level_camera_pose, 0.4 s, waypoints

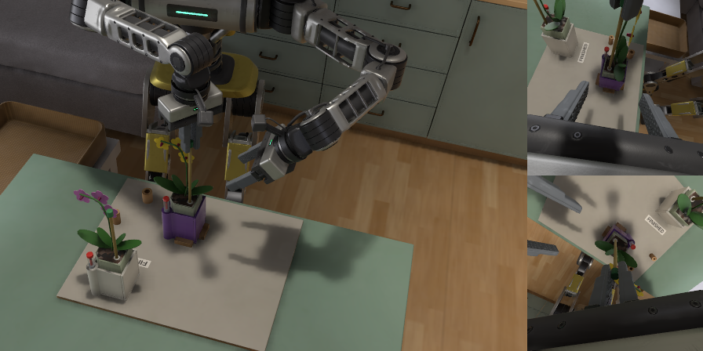R -88 835 928, -2 100 1, -82 -1 -58, 11. L 10 892 917, -68 71 17, 25 0 97, 74. Base. Camera 1120, 5 70 71, 100 -7 0
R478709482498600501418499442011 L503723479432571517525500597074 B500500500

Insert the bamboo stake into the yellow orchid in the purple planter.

R478716482498600501418499442008
